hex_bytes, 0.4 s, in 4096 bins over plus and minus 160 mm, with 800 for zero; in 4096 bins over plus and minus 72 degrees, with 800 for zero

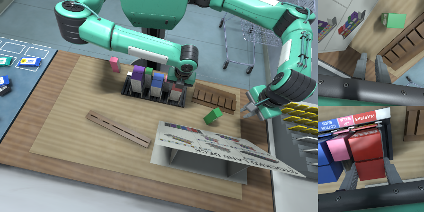R 127 606 349, 0 100 1, 98 0 -20, 48. L 384 531 208, 0 100 0, -26 0 96, 18. Base. Camera 728, 6 92 39, 100 -7 0

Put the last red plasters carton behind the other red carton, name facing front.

7FF7FB82F80C7F68006CA800800800800800800D6E800800800
